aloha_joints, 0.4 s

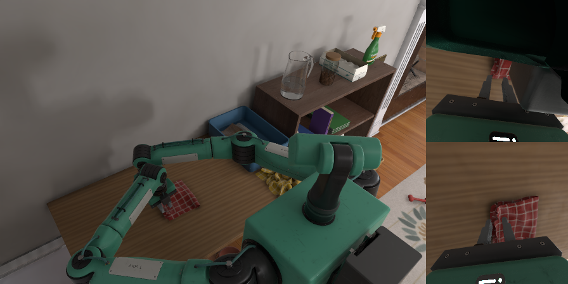R joints 82 -13 -93 44 79 -91 -123, 675 122 69, 1 -17 -98, 0 -98 17, 24. L joints 70 39 -78 102 79 -83 61, 574 137 68, 0 -18 -98, 0 -98 18, 24. Torso joints 656. Base. Camera -177 554 1158, 57 -49 -66, -62 -78 4
[1.218, 0.683, -1.367, 1.784, 1.385, -1.449, 1.061, 0.22, 1.427, -0.224, -1.617, 0.765, 1.378, -1.597, -2.143, 0.21, 0.656, 0.000, 0.000, 0.000]

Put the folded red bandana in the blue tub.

[1.322, 0.547, -1.390, 1.775, 1.380, -1.627, 1.199, 0.40, 1.453, -0.009, -1.515, 1.062, 1.417, -1.579, -2.077, 0.40, 0.656, 0.000, 0.000, 0.000]
